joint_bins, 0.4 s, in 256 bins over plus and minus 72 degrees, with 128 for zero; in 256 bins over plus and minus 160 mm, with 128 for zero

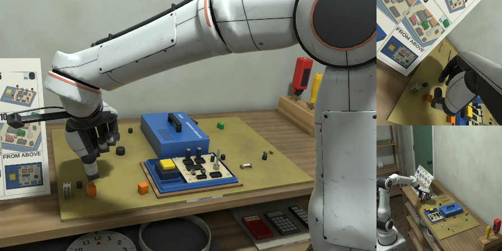R joints -29 6 112 -60 58 50, 582 162 865, -6 -19 -98, 97 -25 -1, 7, tips 24 46 155, 25 87 156, 9 62 105, -14 58 94, -31 55 84. Torso joints 346. Base. Camera -108 389 1310, 75 -52 -41, -53 -84 9

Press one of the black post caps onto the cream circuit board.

123 135 122 124 136 134 12 128 128 128 128 128 128 128 128 128 128 128 128 128 128 128 128 128 128 128
